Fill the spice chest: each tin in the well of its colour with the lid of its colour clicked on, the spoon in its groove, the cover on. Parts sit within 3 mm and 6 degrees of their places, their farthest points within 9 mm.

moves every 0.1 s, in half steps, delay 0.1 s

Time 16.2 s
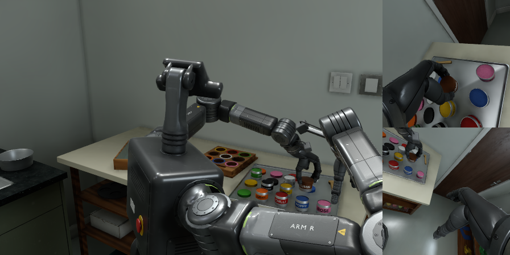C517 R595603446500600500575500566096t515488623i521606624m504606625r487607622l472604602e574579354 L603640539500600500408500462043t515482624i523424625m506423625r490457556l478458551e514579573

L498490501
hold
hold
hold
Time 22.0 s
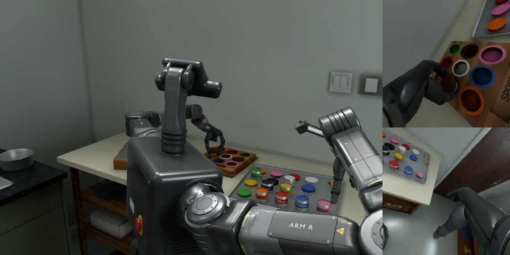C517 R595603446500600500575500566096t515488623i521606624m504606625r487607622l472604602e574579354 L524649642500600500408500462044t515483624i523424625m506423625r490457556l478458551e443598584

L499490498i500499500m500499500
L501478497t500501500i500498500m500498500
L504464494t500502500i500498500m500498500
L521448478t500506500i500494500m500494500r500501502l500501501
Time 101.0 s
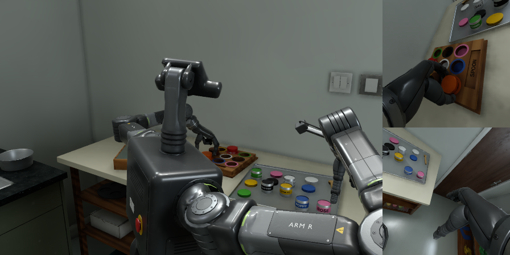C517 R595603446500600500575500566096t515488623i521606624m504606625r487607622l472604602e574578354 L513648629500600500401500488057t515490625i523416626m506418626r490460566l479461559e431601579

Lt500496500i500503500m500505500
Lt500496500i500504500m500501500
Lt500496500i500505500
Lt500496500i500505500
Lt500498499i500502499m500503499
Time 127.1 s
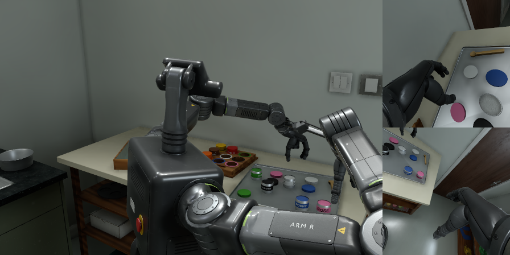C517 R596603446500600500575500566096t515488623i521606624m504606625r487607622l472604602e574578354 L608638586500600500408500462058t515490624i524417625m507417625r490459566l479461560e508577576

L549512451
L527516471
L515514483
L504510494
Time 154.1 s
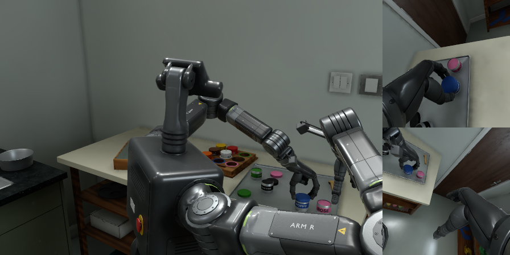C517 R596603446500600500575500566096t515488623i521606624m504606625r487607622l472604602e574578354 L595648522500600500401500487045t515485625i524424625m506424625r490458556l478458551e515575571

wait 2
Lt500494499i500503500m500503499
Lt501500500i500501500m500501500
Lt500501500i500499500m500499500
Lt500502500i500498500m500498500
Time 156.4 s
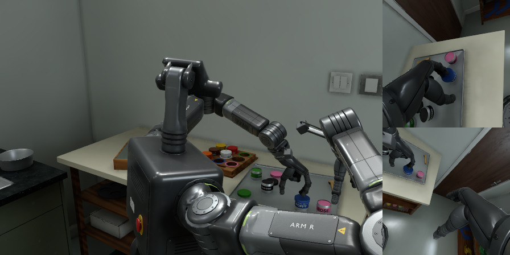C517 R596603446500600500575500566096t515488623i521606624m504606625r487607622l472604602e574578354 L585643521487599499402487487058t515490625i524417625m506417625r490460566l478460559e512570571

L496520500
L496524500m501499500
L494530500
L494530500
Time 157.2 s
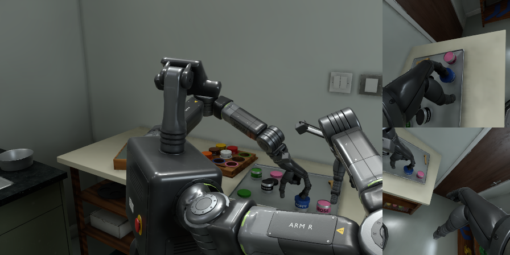C517 R595603445500600500575500566096t515488623i521606624m504606625r487607622l472604602e574578354 L585645520491600498401491487056t515490625i523419625m506418624r490460566l478460559e512572572

L496488502e500482494
L498478501
L500470500
L504474500501500497500i500501500m499501500
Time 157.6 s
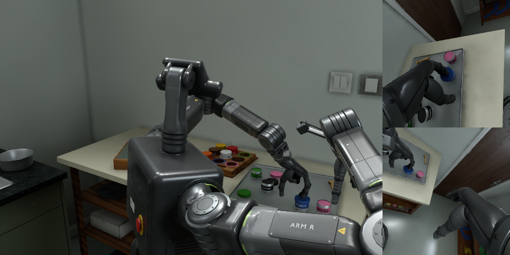C517 R596604446500600500575500566096t515488623i521606624m504606625r487607622l472604602e574578354 L585643521488599498402487487060t515490625i524415626m507415626r490460566l478460559e511570571

L512484502501500493500i500502500m499502499
L523494503502500488500
L532498504501500487500
L530500505501500487500
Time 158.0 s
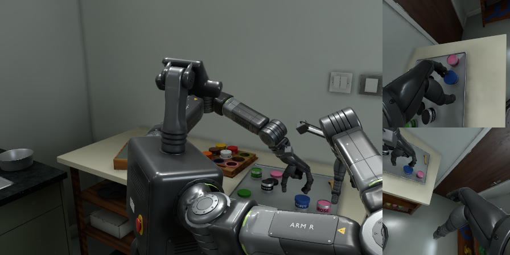C517 R595603446500600500575500566096t515488623i521606624m504606625r487607622l472604602e574578354 L588640521491600499401491487058t515490625i524416626m506417625r490460566l478460559e511569571

L521500504502500488500
L512498503501500491500
L507498501
L503498501501500497500
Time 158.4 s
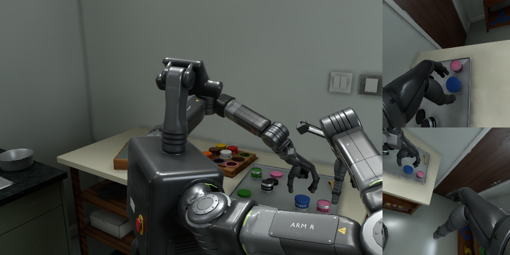C517 R596603446500600500575500566096t515488623i521606624m504606625r487607622l472604602e574578354 L593641522499600500401499487058t515490625i524417626m506417625r490460566l478460559e513571571

hold
hold
L501508502
L503518503
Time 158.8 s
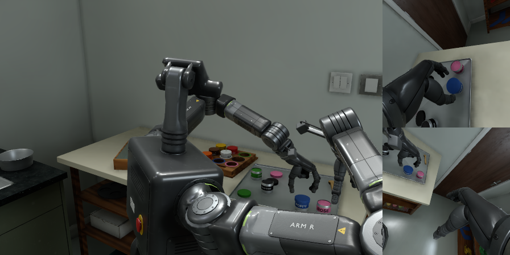C517 R596603446500600500575500566096t515488623i521606624m504606625r487607622l472604602e574578354 L594641522500600500401500487058t515490625i524417626m506417625r490460566l478460559e513571571

L503528503
L501532502e510514498
L498530501e508512499
L497526499t500498500i500502500m500503500e506510500
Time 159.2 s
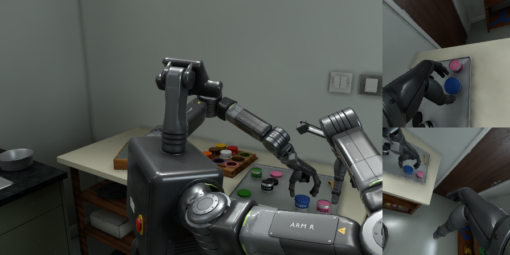C517 R596603446500600500575500566096t515488623i521606624m504606625r487607622l472604602e574578354 L595645522500600500401500487058t515490625i524417626m506417625r490460566l478460559e514573571

L497514499t500496500i500504500m500505500
L498508501t500496500i500504500m500505500
Lt500496500i500505500m500505500
Lt500496500i500506500m500505500
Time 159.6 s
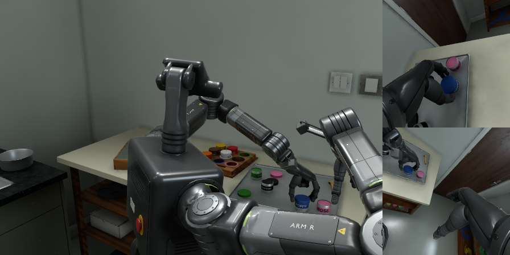C517 R596603446500600500575500566096t515488623i521606624m504606625r487607622l472604602e574578354 L594649522500600500401500487051t515487625i524420626m506421625r490460566l478460559e515575571

Lt500496500i500506500m500505500
Lt500501500i500503500m501500500
Lt501492499i499504499m500503499
Lt501483497i499507498m500507498r500500497l500500498
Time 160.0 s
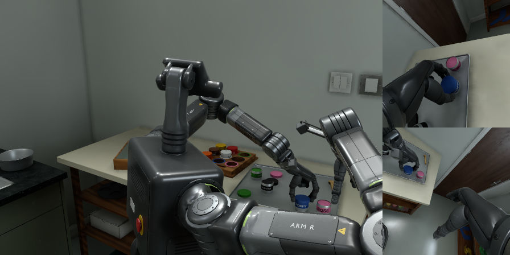C517 R596603446500600500575500566096t515488623i521606624m504606625r487607622l472604602e574578354 L595650522500600500401500487047t515487625i524424626m506424626r490460566l478460559e515575571

Lt502476495i499510498m499510497l501500497
L497496499i499511498r500500497
L497484499t502478496i499513498m500512497r500500497l501499498
L498468501t501478496r500500497l500500498
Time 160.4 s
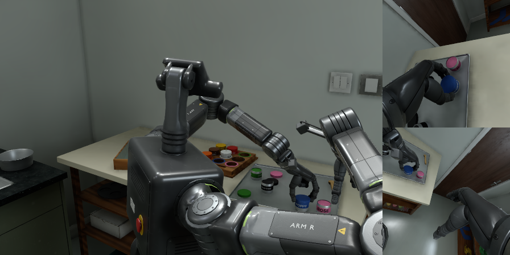C517 R596603446500600500575500566096t515488623i521606624m504606625r487607622l472604602e574578354 L594650522500600500401500487044t515484624i524424625m506424625r490460563l479460557e515575571

L498454501l500500498
L498448501r500500497l500500498
L498456501
L498468501i498512498r500499497l500499498
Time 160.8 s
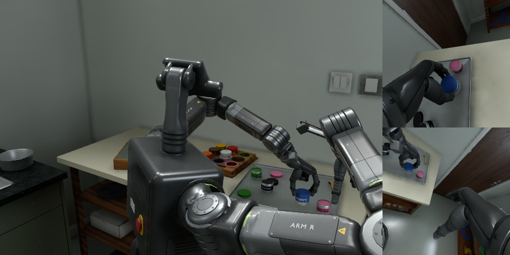C517 R596603446500600500575500566096t515488623i521606624m504606625r487607622l472604602e574578354 L594642522500600500401500487044t515484624i525425625m506425625r490460560l479460554e514572571

L498482501
L498490501
L498494501r499499499l500499498
hold
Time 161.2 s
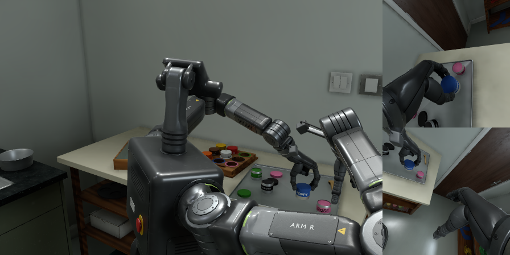C517 R596603446500600500575500566096t515488623i521606624m504606625r487607622l472604602e574578354 L595638522500600500401500487044t515484624i524425626m506425625r491459557l479459552e513570571

hold
L497498499t502477496r500498499
hold
L496492502t503474494i498514497m500512496e498490496
L492478508t503473494m500513496
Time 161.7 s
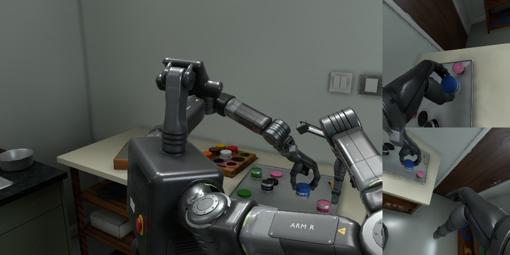C517 R596603446500600500575500566096t515488623i521606624m504606625r487607622l472604602e574578354 L595638522500600500401500487044t515484624i524425626m506425625r490457556l478458551e513570571

L479472528
L457480557
L440490584
L431496599e396520552
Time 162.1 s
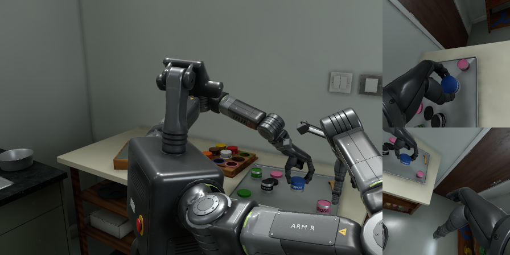C517 R596603445500600500575500566096t515488623i521606624m504606625r487607622l472604602e574578354 L589634529500600500401500487044t515484624i524425626m507425625r490457556l478458551e506569574

L429496604e389524547
L427498605e386530539
L428498602
L428498602
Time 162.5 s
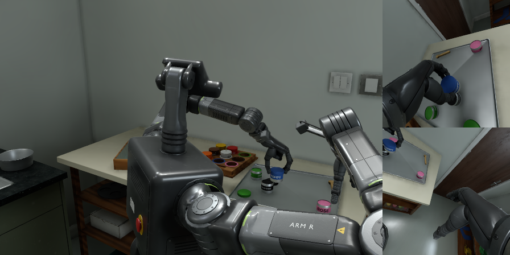C517 R595603446500600500575500566096t515488623i521606624m504606625r487607622l472604602e574578354 L576634550500600500401500487044t515484624i524425626m507425625r490457556l478458551e485574583

L428498602
L428498602
L428498602
L428498602
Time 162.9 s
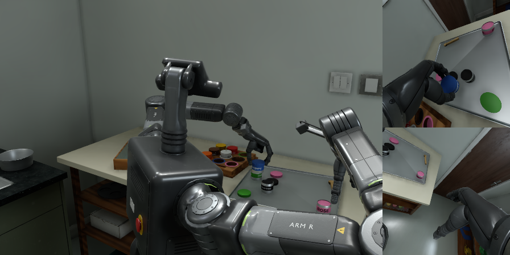C517 R595603446500600500575500566096t515488623i521606624m504606625r487607622l472604602e574578354 L562634570500600500401500487044t515484624i524425626m507425625r490457556l478458551e464584587

L428498602
L428496602
L428496602
L430498601
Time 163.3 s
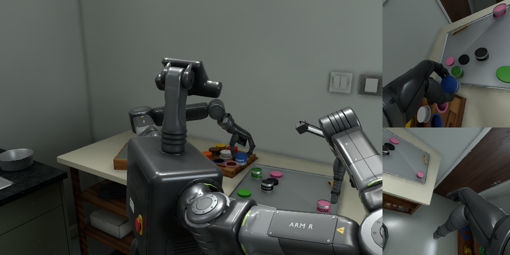C517 R595603446500600500575500566096t515488623i521606624m504606625r487607622l472604602e574578354 L547634591500600500401500487044t515484624i524425626m507425625r490457556l478458551e448594585

L430498601
L430500601
L437504592e480520489
L450514571e488518492
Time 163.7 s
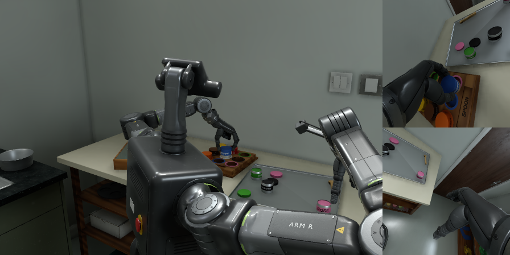C517 R595603446500600500575500566096t515488623i521606624m504606625r487607622l472604602e574578354 L533634611500600500401500487044t515484624i524425626m507425625r490457556l478458551e439600582

L467520546e494514496
L482522525
L493518509
L499512503
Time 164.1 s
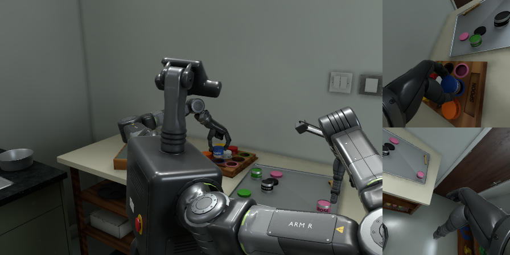C517 R595603446500600500575500566096t515488623i521606624m504606625r487607622l472604602e574578354 L527639620500600500401500487044t515484624i524425626m507425625r490457556l478458551e437603581

L502504499
L501502497
hold
hold
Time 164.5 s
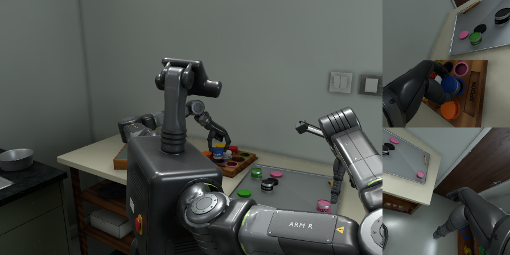C517 R595603446500600500575500566096t515488623i521606624m504606625r487607622l472604602e574578354 L527640620500600500401500487044t515484624i524425626m507425625r490457556l478458551e437603581

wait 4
L503496497
hold
hold
hold
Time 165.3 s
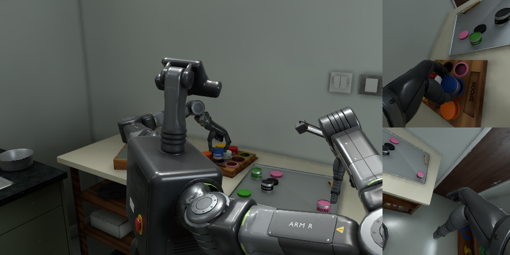C517 R595603446500600500575500566096t515488623i521606624m504606625r487607622l472604602e574578354 L527640620500600500401500487044t515484624i524425626m507425625r490457556l478458551e437603581

L503504497
L505512496
L505518496
L504518498
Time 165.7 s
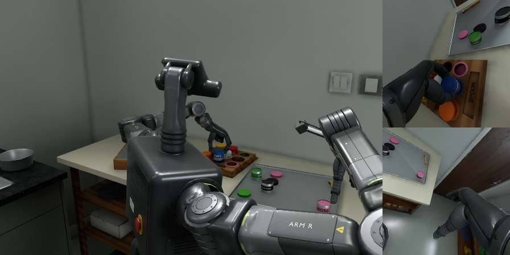C517 R595603446500600500575500566096t515488623i521606624m504606625r487607622l472604602e574578354 L528642620500600500401500487044t515484624i524425626m507425625r490457556l478458551e437603581

L502520499
L501520497
L501518497
L501516497
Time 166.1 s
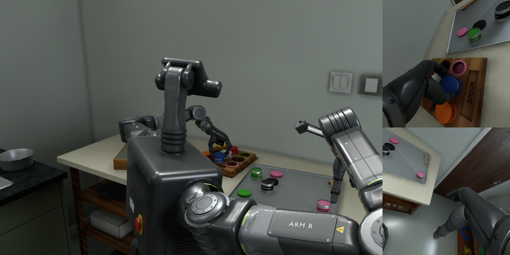C517 R595603446500600500575500566096t515488623i521606624m504606625r487607622l472604602e574578354 L528647620500600500401500487044t515484624i524425626m507425625r490457556l478458551e437603581

hold
L499502498
hold
hold
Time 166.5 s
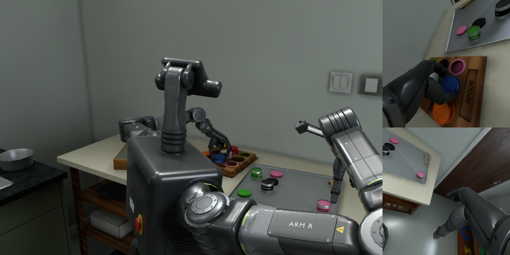C517 R595603446500600500575500566096t515488623i521606624m504606625r487607622l472604602e574578354 L528649620500600500401500487044t515484624i524425626m507425625r490457556l478458551e437603581

hold
L501496497t501486498i499507499m500506499
Lt500501500i500501500m500501500
L501494497i500499500m500499500
L501490497t500501500i500498500m500498500
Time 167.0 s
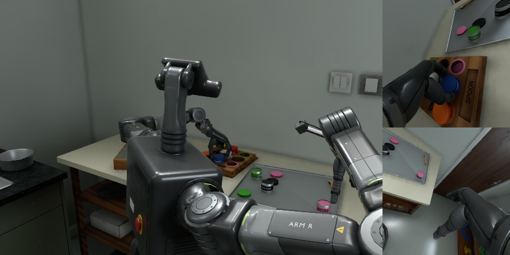C517 R595603446500600500575500566096t515488623i521606624m504606625r487607622l472604602e574578354 L528649620500600500401500487046t515486625i524425626m507425625r490457556l478458551e437603581

L501478497t500501500i500497500m500497500
L501466493t500502500i500497500m500497500
L507452471t500505500i500493500m500494500r500501504l500501503
L515446444t500503500i499494500
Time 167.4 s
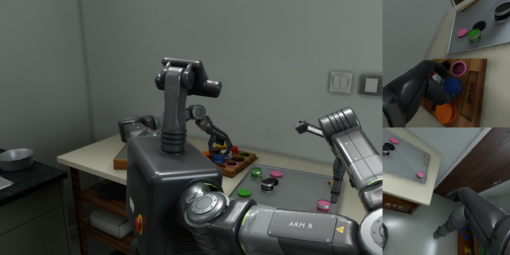C517 R595603446500600500575500566096t515488623i521606624m504606625r487607622l472604602e574578354 L529644619500600500401500487051t515488625i525421626m507421625r490457556l478458551e437603581

L523460415i499496500r500502507l501502506
L527480395l500501503
L530496385t500499500r500500504e497506497
L531500383r500500502l500500502e507504501
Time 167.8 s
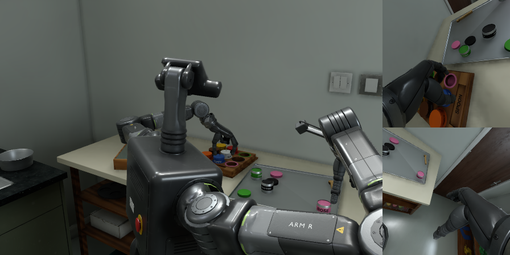C517 R595603446500600500575500566096t515488623i521606624m504606625r487607622l472604602e574578354 L533638602500600501401500487059t515491625i524416626m507417625r490459563l478460556e436603581

L533500382r500500502
L531498383
L531498383r500500502l500500502
L533498382r500501501
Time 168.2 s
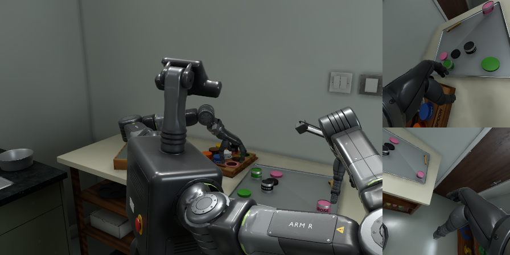C517 R595603446500600500575500566096t515488623i521606624m504606625r487607622l472604602e574578354 L539638579500600501401500487058t515490625i524416626m507417625r490459565l478460558e438602582

L532500385
L531502387l501501501
L524508407
L519514431
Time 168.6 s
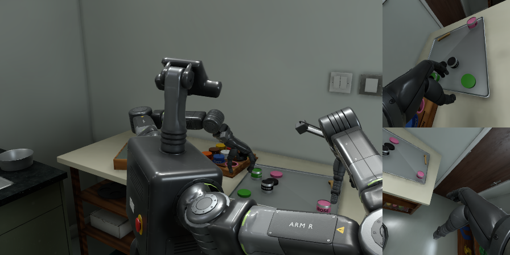C517 R595603446500600500575500566096t515488623i521606624m504606625r487607622l472604602e574578354 L545639557500600501401500487058t515490625i524416626m507417625r490460566l478461560e447595585

L511516459
L505516476e520484500
L502512490
L500506496
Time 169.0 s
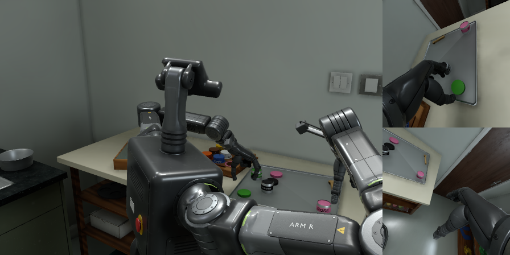C517 R595603446500600500575500566096t515488623i521606624m504606625r487607622l472604602e574578354 L547642549500600500401500487058t515490625i524416626m507417625r490460566l479461560e455590587

L499504498
hold
L500500500
hold
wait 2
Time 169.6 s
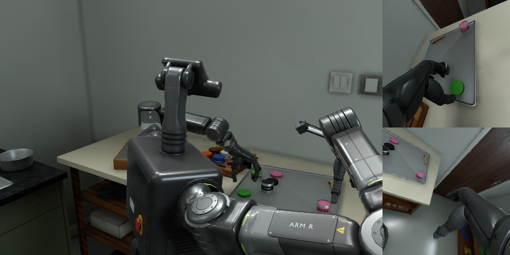C517 R595603446500600500575500566096t515488623i521606624m504606625r487607622l472604602e574578354 L547643549500600500401500487058t515490625i524416626m507417625r490460566l479461560e456589587

hold
hold
L498500501
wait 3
L500514500
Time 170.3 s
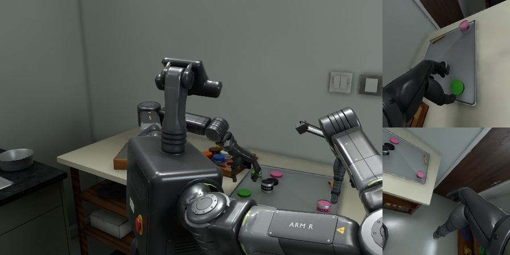C517 R595603446500600500575500566096t515488623i521606624m504606625r487607622l472604602e574578354 L547643549500600500401500487058t515490625i524416626m507417625r490460566l479461560e455590587

L500532500
L500552500
L499560498
L499550498
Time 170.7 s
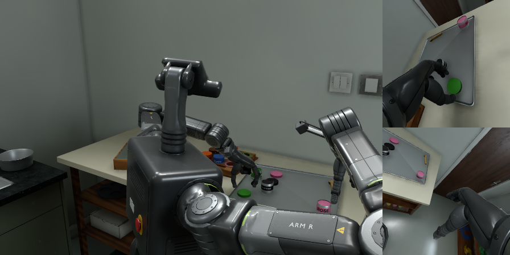C517 R595603446500600500575500566096t515488623i521606624m504606625r487607622l472604602e574578354 L547651549500600500401500487058t515490625i524416626m507417625r490460566l479461560e456591587

L499532498t500498500i500502500m500503500
L500514500t500492500i500508500m500508500e500508500
L500504500t500488500i500512500m500512500e499508498
Lt500489500i500511500m500507500e497506499
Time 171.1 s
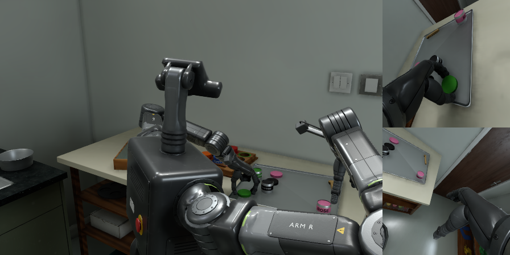C517 R595603446500600500575500566096t515488623i521606624m504606625r487607622l472604602e574578354 L547656549500600500401500487050t515486625i524420626m507422625r490460566l479461560e457592587

Lt500497499i500500499m500500499l500500499
Lt500492499i499500499m500501499r500499498l500500498
Lt501489498i499502499m500503498r500500497l501500497
Lr500500497
Lt501488499i500506500m500507499r500500497l501499497
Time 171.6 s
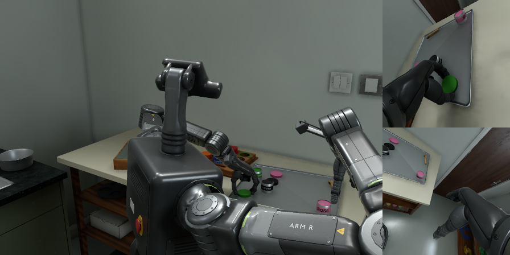C517 R595603446500600500575500566096t515488623i521606624m504606625r487607622l472604602e574579354 L547656549500600500401500487047t515484624i523422625m507423625r490460564l479461558e457593587

Li500507499r500500497
L500494500r500500497l500500498
L499482498r500500497l500500498
L500456500
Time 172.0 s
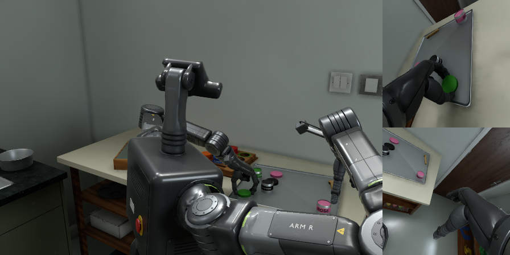C517 R595603446500600500575500566096t515488623i521606624m504606625r487607622l472604602e574579354 L547656549500600500401500487045t515484625i524423625m507424625r490460561l479460555e457593587

L501428502t501487498i499505500r500499497l500499498
L510420518500498500500
L525428548500494500500
L539452577500490500500t500488498r499499499l500499499
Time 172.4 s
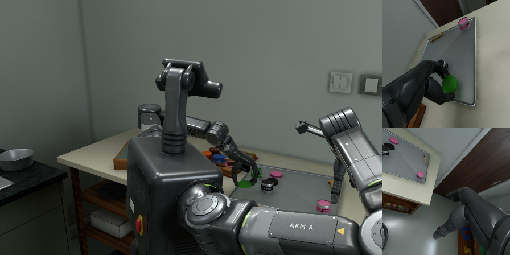C517 R595603446500600500575500566096t515488623i521606624m504606625r487607622l472604602e574579354 L547647550500600500401500487045t515484625i524423625m507424625r491460558l479460553e455592587

L547478595500488500500
L551494600500486500500
L548500599500486500500t501488498i499506499r500499499l500499499
L543498586500488500500
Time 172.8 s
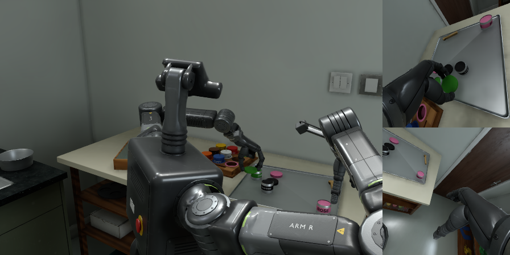C517 R595603446500600500575500566096t515488623i521606624m504606625r487607622l472604602e574579354 L556639568500600500402500479045t515484624i524422626m507424625r490459557l478459552e457590587

L532500567502490499500
L524502546502492499500
L514506529
L508506514
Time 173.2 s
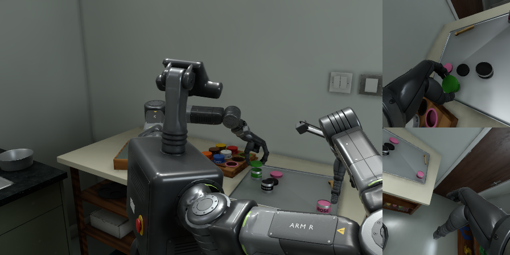C517 R595603446500600500575500566096t515488623i521606624m504606625r487607622l472604602e574579354 L563640582500600500404500472045t515484624i524423625m507424625r490458556l478458551e462589587

L502504506
L501502502
L500502500
hold
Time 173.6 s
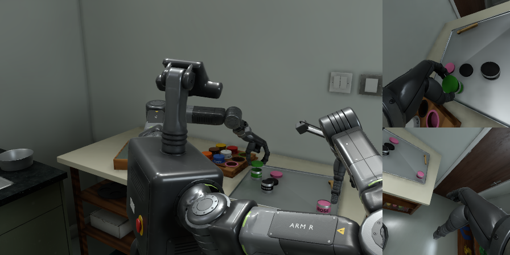C517 R595603446500600500575500566096t515488623i521606624m504606625r487607622l472604602e574579354 L565641584500600500404500471045t515484624i524423625m507424625r490458556l478458551e463589588

hold
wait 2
L497510499
L496524500
L496528502e500502500
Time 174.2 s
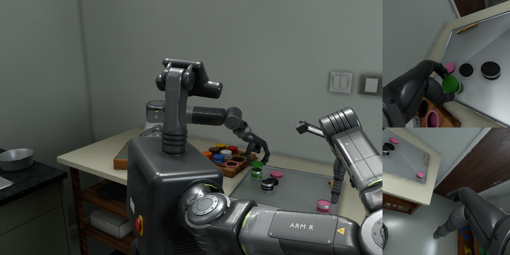C517 R595603446500600500575500566096t515488623i521606624m504606625r487607622l472604602e574579354 L565642584500600500404500471045t515484624i524423625m507424625r490458556l478458551e463589588

L498524501e502498499
L499518498
L499516498
L499508498
